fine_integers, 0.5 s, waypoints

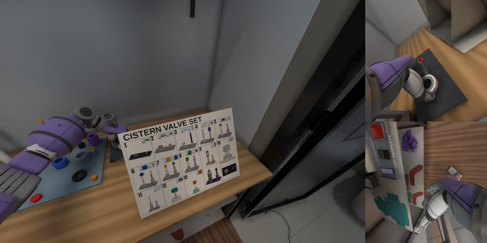R 140 -107 677, 11 99 -12, 17 -14 -97, 96, tips 15 -12 123, 21 106 124, 4 106 125, -13 107 122. L 546 376 862, 1 0 -100, -49 87 0, 50, tips 16 -13 125, 24 -78 126, 5 -78 126, -10 -42 56. Base. Head 9 37. Camera 169 13 1336, 79 12 -61, 15 -99 0
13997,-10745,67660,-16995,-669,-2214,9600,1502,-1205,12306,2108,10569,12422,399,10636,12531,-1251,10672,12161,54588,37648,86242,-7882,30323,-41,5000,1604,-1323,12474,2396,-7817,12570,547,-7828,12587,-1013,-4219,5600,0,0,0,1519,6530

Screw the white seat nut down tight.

14005,-10716,67656,-16996,-670,-2215,9600,1492,-1200,12307,2112,10562,12425,393,10631,12533,-1256,10666,12164,54622,37754,86257,-16858,26410,38,6218,1535,-751,12474,2357,-8597,12569,548,-8431,12584,-1013,-4119,6000,11,5,1,1519,6530
